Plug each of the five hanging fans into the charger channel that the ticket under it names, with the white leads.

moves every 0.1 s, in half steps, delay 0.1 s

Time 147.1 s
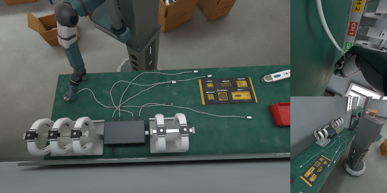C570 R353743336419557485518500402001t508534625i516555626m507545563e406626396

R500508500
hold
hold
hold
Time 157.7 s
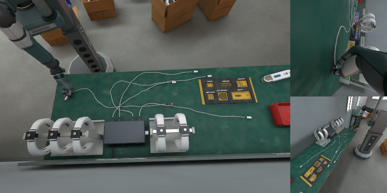C570 R353745339470569435591500458002t515533624i516556625m506544572e340617388

Rt501509497m500500497
Rm500500497
Rm500500497
hold
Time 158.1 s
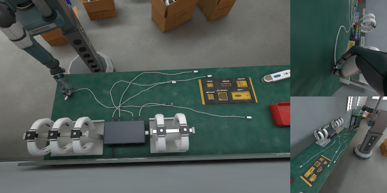C570 R353745340470569435591500458002t515533624i516557626m506544569e340617388

R500498500m500500497
R500482500
R500466500
R500456500t501508498m500500497
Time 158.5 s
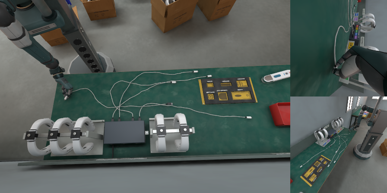C570 R353742340470569435591500458002t515534624i516557626m506544566e340616388

R502452499
R506442494
R511432488498498501500m500501499
R516424485496496501500
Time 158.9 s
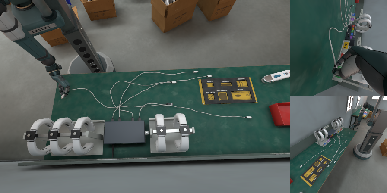C570 R354731339470569434591500459002t515533624i516557626m507544563e339606391

R518426484496496501500
R512452490
R505482496
hold
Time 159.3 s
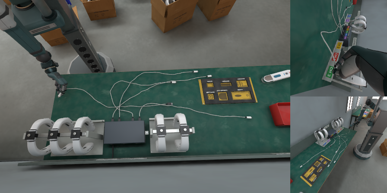C570 R357719336471568433592500461003t515533624i516557626m507545563e338594397

R499500498
hold
hold
B503500503
B513500513
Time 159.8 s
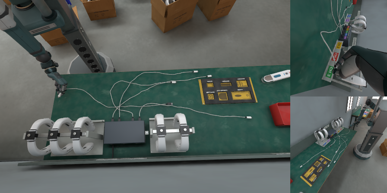C570 R357719336471568432592500461003t515533624i516557626m507545563e338594397

B528501528
R498500501 B542501541
B553502549
B559503557
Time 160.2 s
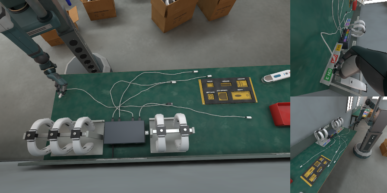C570 R358719334479568430596500471003t515533624i516557626m507545563e332594392

R502500499 B561503561
B559503557
B553502552
B543502544
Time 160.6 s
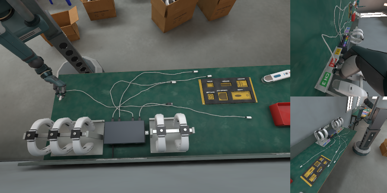C570 R359719330492568427599500488003t515533624i516557626m507545563e323594383

B531501532
B516500516
R498498501 B510500507
B518500512
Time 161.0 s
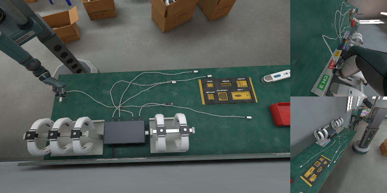C570 R359719329496568427600500494003t515533624i516557626m507545563e320594379

B533501523
R497500497 B544501529
B544501527
R503500501 B535501522
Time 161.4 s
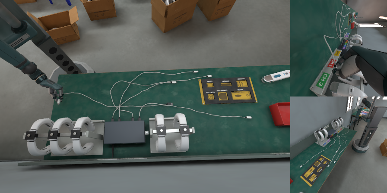C570 R356719324501568427600500501003t515533624i516557626m507545563e315594373

B519501513
R501500502
hold
hold
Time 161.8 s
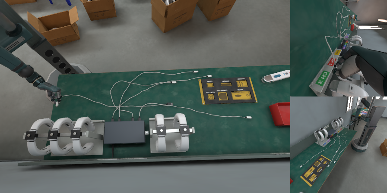C570 R355719322503568427600500504003t515533624i516557626m507545563e311594368

hold
R500462494490498495500 B500500500
R502426487480498489500t502511497i502489496
R502422474480500489500t502512497i502488496
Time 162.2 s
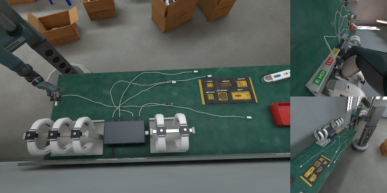C570 R355711320506563422600496505002t515533624i516557626m507545563e309590370

R502442460485502492500
R503468449491504497500
R502490445496506499500i502488495
R501500449497506499500
